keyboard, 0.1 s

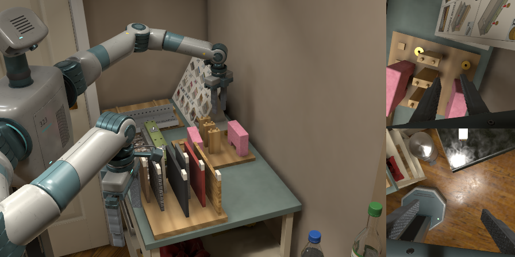R -185 766 869, 0 100 0, -19 0 -98, 128. L 79 974 1822, 0 100 1, 74 0 67, 40. Base. Camera 1146, -2 51 86, 100 4 0

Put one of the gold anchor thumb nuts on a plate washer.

L> d6 f21 w6 e2 z8
